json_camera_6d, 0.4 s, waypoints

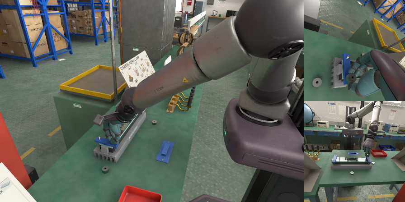R -143 138 669, -4 87 49, -67 -39 63, 17, tips 15 28 124, 24 59 126, 6 60 126, -10 43 56, -22 42 51. Base. Camera 1376, 4 -87 -49
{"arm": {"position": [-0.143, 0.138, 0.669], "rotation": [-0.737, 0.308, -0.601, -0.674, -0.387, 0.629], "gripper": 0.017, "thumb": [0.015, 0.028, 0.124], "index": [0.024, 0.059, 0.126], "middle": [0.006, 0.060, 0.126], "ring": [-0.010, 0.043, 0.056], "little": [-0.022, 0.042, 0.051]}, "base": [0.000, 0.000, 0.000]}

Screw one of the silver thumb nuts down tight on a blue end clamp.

{"arm": {"position": [-0.142, 0.142, 0.671], "rotation": [-0.737, 0.308, -0.601, -0.674, -0.387, 0.629], "gripper": 0.002, "thumb": [0.017, 0.045, 0.119], "index": [0.022, 0.049, 0.122], "middle": [0.006, 0.052, 0.123], "ring": [-0.010, 0.043, 0.055], "little": [-0.021, 0.041, 0.051]}, "base": [0.000, 0.000, 0.000]}
